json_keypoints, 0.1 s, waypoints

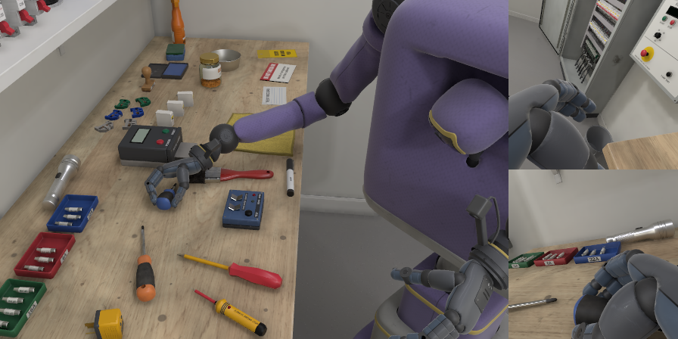R 470 -489 921, 64 52 -56, 68 -73 10, 28, tips 16 18 105, 26 62 106, 7 62 106. L 413 73 1070, 49 -71 -51, -74 -64 20, 83, tips 17 11 104, 26 -92 107, 7 -92 107. Camera 804 256 1574, -50 -64 -58, -78 62 0
{"right": {"points": [393.0, -551.9, 988.0, 453.8, -471.5, 918.5, 486.5, -506.3, 923.4], "thumb": [16.5, 18.2, 105.2], "index": [26.3, 61.9, 106.3], "middle": [7.2, 61.9, 106.3]}, "left": {"points": [354.2, 158.1, 1130.7, 374.7, 39.6, 1080.0, 450.6, 105.7, 1060.0], "thumb": [16.7, 10.8, 104.2], "index": [26.3, -91.7, 106.6], "middle": [7.2, -91.7, 106.6]}}

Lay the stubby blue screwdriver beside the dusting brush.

{"right": {"points": [393.3, -552.1, 986.3, 458.2, -476.2, 917.5, 482.4, -502.0, 921.1], "thumb": [16.5, 17.1, 105.3], "index": [26.3, 63.0, 106.3], "middle": [7.2, 62.9, 106.3]}, "left": {"points": [353.7, 158.6, 1131.0, 374.3, 40.1, 1080.4, 450.2, 106.2, 1060.4]}}
